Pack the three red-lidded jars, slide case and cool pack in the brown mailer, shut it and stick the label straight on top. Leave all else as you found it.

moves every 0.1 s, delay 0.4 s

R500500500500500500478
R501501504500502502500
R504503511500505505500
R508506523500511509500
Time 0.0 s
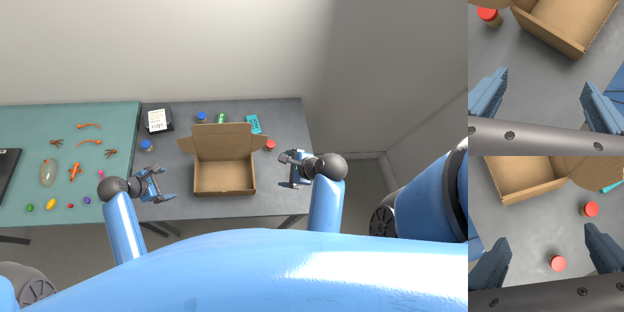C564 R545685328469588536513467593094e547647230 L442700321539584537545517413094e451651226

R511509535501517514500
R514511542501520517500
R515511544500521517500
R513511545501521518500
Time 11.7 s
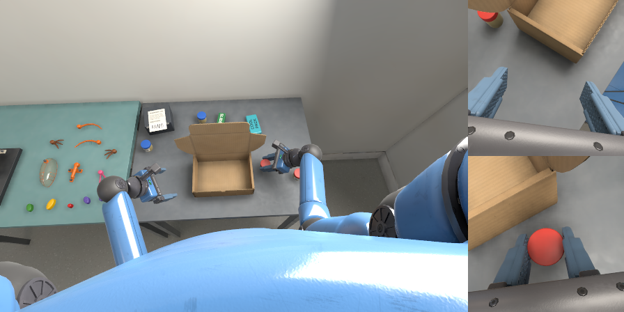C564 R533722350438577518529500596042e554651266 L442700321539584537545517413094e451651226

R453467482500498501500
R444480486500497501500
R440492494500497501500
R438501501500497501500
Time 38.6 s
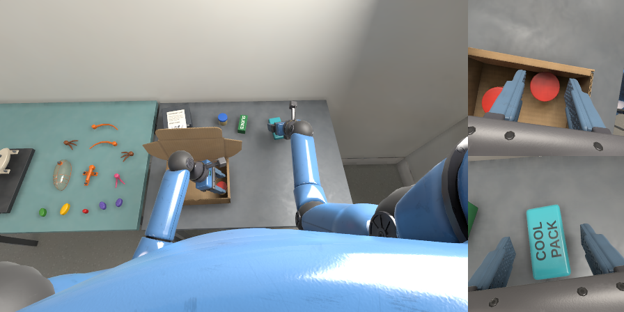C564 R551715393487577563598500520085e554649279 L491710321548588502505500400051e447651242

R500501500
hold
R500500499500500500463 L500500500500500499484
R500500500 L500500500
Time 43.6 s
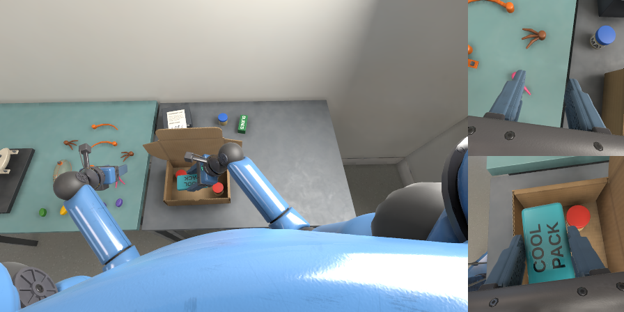C564 R462695320437577493489500599054e549651261 L397689331499583556600500502051e447651236

R499530501
R500539500
R501538500
R501530500
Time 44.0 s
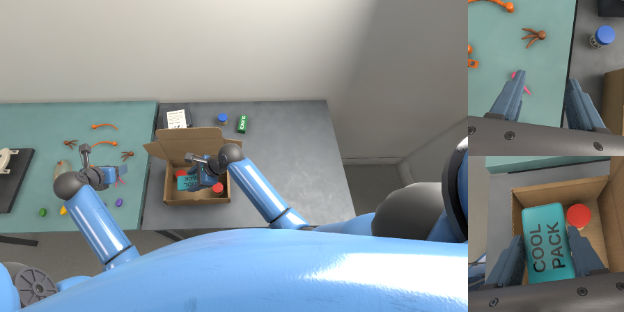C564 R462699320437577493489500599054e548651262 L397689331499583556600500502051e447651236

R500521500
R500515500500501500510
R500508500500501500509
R501501500500500500500
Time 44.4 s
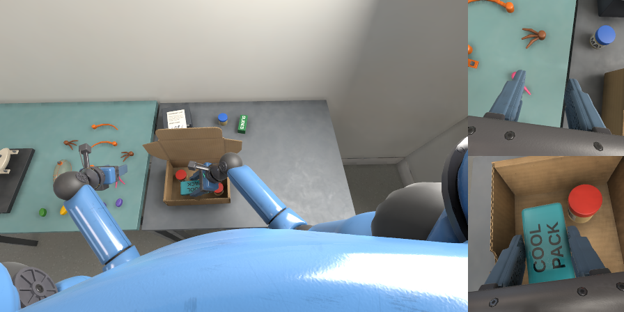C564 R462715320436577493489500599054e547651263 L397689331499583556600500502051e447651236

R501499499
hold
hold
R500500500
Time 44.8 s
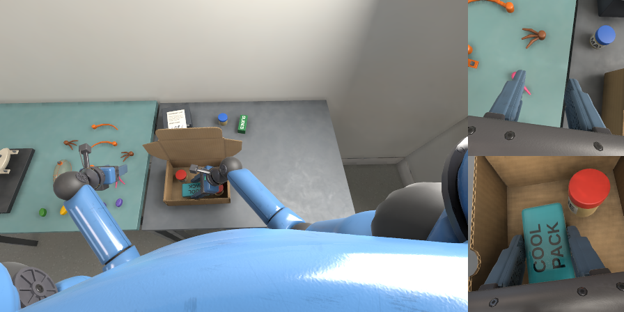C564 R462719320436577493489500599063e547651264 L397689331499583556600500502051e447651236

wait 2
R500492500
R501482500
R502468500
R504457501501499500500
R508457502504496499500
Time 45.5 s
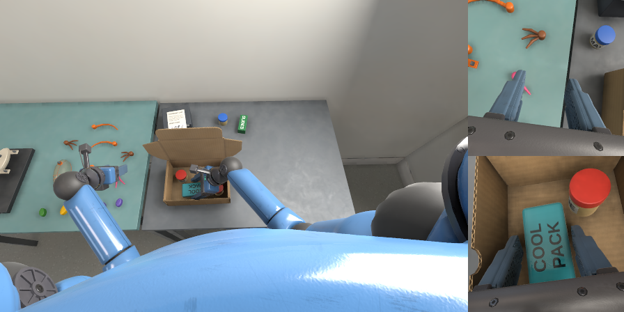C564 R462718320436577493489500599063e547651264 L397689331499583556600500502051e447651236

R513465504509490498503
R522476509518480496500
R532484514527470495500
R538489516531464493500
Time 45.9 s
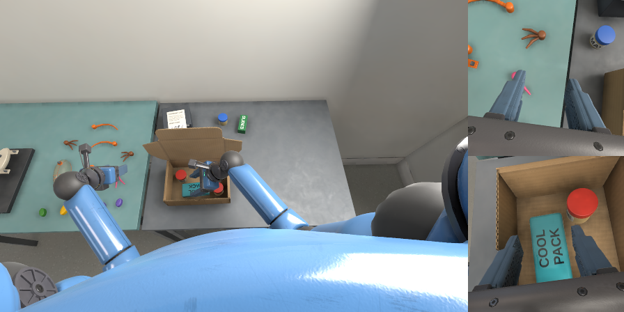C564 R463703321437577494488498599063e549651261 L397689331499583556600500502051e447651236

R540492517533461492500
R541493517534459491500
R541493517533458490500
R541493518530458488500
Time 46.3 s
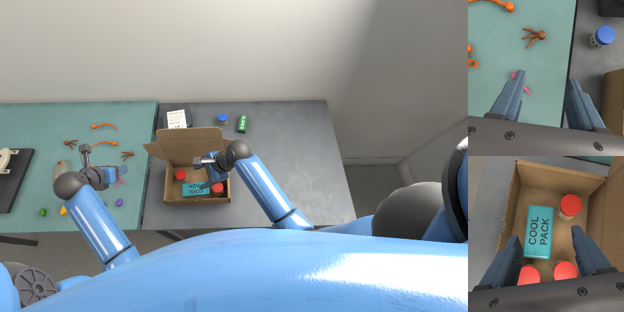C564 R477693326445583499449467579066e551651259 L397689331499583556600500502051e447651236

R542493518529457486500
R542493518528456485500
R541493519527456484500
R537493521526457483500
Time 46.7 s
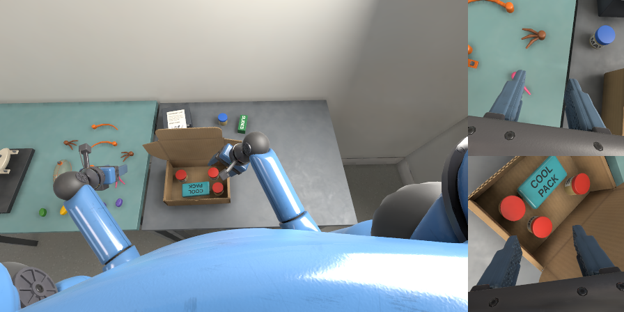C564 R493690333453588508415453522066e553651256 L397689331499583556600500502051e447651236

R532494524525457482500
R523498532522456480500
R513502539520455478500
R502507542518455477500
